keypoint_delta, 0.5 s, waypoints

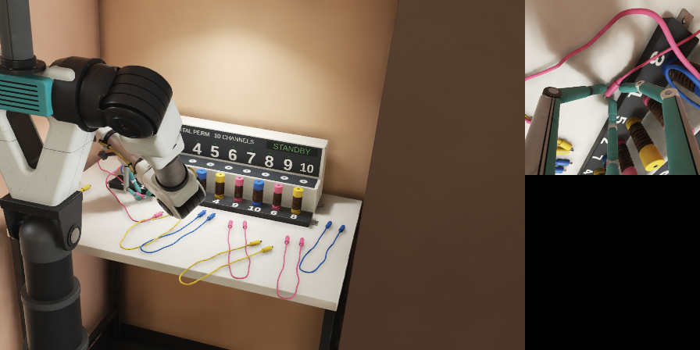R -316 848 1596, 13 95 27, 35 -30 89, 23, tips 0 -17 199, 15 10 199, -16 9 199. Base. Camera 864, 3 43 90, 100 -8 0

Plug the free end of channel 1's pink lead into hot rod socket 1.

R500502487482499435486520447t500495501i501499500m500500500 B500500500
